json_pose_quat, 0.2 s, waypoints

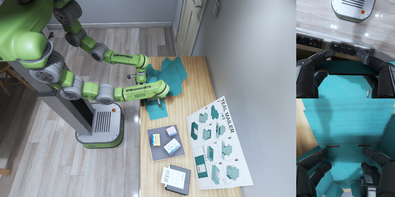R 556 -96 880, -8 36 -93, -98 -20 0, 70, tips 19 -43 147, 18 43 146, -18 43 146, -18 -40 146. L 454 4 869, -7 -1 -100, -20 98 0, 44, tips 18 30 146, 18 -30 146, -18 -30 146, -18 30 147. Base. Camera 495 -696 1867, 1 51 -86, 100 -3 -1
{"right": {"position": [0.556, -0.096, 0.880], "rotation": [0.119, -0.759, 0.623, 0.148], "gripper": 0.070, "thumb": [0.019, -0.043, 0.147], "index": [0.018, 0.043, 0.146], "middle": [-0.018, 0.043, 0.146], "ring": [-0.018, -0.040, 0.146]}, "left": {"position": [0.454, 0.004, 0.869], "rotation": [0.037, 0.098, -0.994, 0.004], "gripper": 0.044, "thumb": [0.018, 0.030, 0.146], "index": [0.018, -0.030, 0.146], "middle": [-0.018, -0.030, 0.146], "ring": [-0.018, 0.030, 0.147]}, "base": [0.000, 0.000, 0.000]}

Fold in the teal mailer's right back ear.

{"right": {"position": [0.556, -0.116, 0.880], "rotation": [0.120, -0.759, 0.623, 0.148], "gripper": 0.071, "thumb": [0.019, -0.044, 0.147], "ring": [-0.018, -0.042, 0.146]}, "left": {"position": [0.452, 0.005, 0.857], "rotation": [0.050, 0.096, -0.994, 0.004], "index": [0.018, -0.031, 0.147], "middle": [-0.018, -0.034, 0.147], "ring": [-0.018, 0.028, 0.149]}}
